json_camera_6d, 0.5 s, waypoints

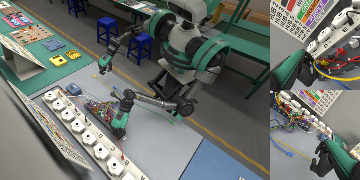R -202 -119 1030, -5 67 75, -73 49 -48, 7, tips 18 31 107, 18 63 108, 6 43 74, -10 40 66, -22 39 60. L -86 228 788, 7 80 59, 57 -52 64, 0, tips 17 -36 107, 19 -55 109, 7 -44 63, -10 -42 56, -22 -42 51. Base. Camera 796, 6 -67 -74
{"right": {"position": [-0.202, -0.119, 1.030], "rotation": [0.686, 0.565, -0.458, -0.726, 0.489, -0.485], "gripper": 0.007, "thumb": [0.018, 0.031, 0.107], "index": [0.018, 0.063, 0.108], "middle": [0.006, 0.043, 0.074], "ring": [-0.010, 0.040, 0.066], "little": [-0.022, 0.039, 0.060]}, "left": {"position": [-0.086, 0.228, 0.788], "rotation": [-0.821, -0.289, 0.493, 0.567, -0.520, 0.639], "gripper": 0.000, "thumb": [0.017, -0.036, 0.107], "index": [0.019, -0.055, 0.109], "middle": [0.007, -0.044, 0.063], "ring": [-0.010, -0.042, 0.056], "little": [-0.022, -0.042, 0.051]}, "base": [0.000, 0.000, 0.000]}

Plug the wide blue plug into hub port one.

{"right": {"position": [-0.203, -0.119, 1.030], "rotation": [0.686, 0.565, -0.458, -0.726, 0.489, -0.484], "gripper": 0.007, "thumb": [0.018, 0.031, 0.107], "index": [0.018, 0.063, 0.108], "middle": [0.006, 0.043, 0.074], "ring": [-0.010, 0.040, 0.066], "little": [-0.021, 0.040, 0.059]}, "left": {"position": [-0.088, 0.234, 0.795], "rotation": [-0.789, -0.322, 0.524, 0.612, -0.488, 0.622], "gripper": 0.000, "thumb": [0.020, -0.059, 0.092], "index": [0.024, -0.034, 0.093], "middle": [0.007, -0.044, 0.063], "ring": [-0.011, -0.042, 0.056], "little": [-0.021, -0.041, 0.052]}, "base": [0.000, 0.000, 0.000]}
